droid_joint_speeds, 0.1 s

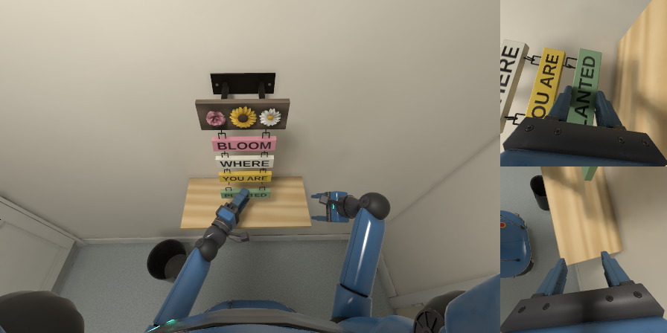R joints 22 -5 119 32 -98 75, 458 -238 975, 40 41 -82, 91 -4 42, 64. L joints -19 -17 99 120 -15 -31, 496 20 989, 85 -53 0, 0 0 -100, 44. Torso joints 761. Base. Head 0 53. Camera 105 0 1679, 61 0 -80, 0 -100 0

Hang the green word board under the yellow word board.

[0.00, 0.00, 0.00, 0.00, 0.00, 0.00, 0.32, 0.06, 0.09, -0.01, -0.51, -0.03, 0.49, 0.64, 0.000, 0.000, 0.000, 0.00, 0.00, 0.00]
